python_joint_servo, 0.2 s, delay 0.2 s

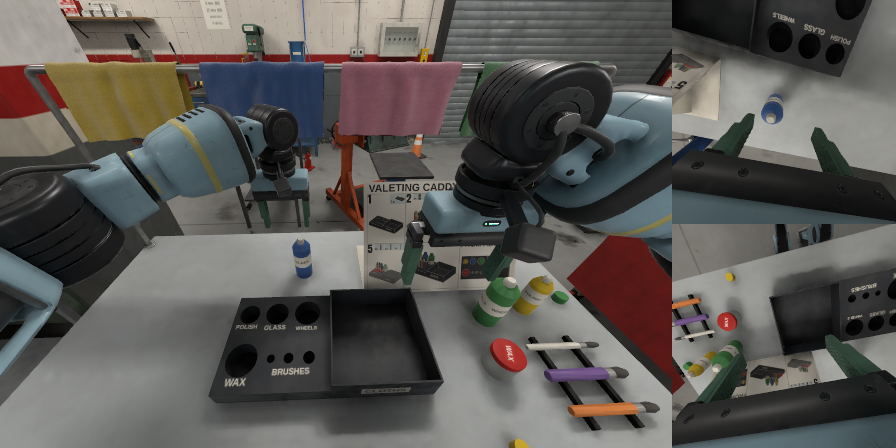R joints 115 40 -61 120 -75 115 -97, 395 -176 1085, 0 0 -100, 0 100 0, 110. L joints 122 12 -86 59 93 -98 47, 618 87 1016, -1 0 -100, 0 100 0, 80. Torso joints 414. Base. Camera 196 -5 1334, 79 -4 -62, -5 -100 0
right.servo_j([2.003, 0.697, -1.056, 2.098, -1.316, 2.007, -1.687])
right.gripper.move(0.110)
left.servo_j([2.126, 0.202, -1.502, 1.021, 1.617, -1.709, 0.827])
left.gripper.move(0.080)
torso.move(0.414)
base.move(0.000, 0.000, 0.000)

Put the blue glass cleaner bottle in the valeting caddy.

left.servo_j([2.021, 0.121, -1.523, 0.910, 1.540, -1.611, 0.789])
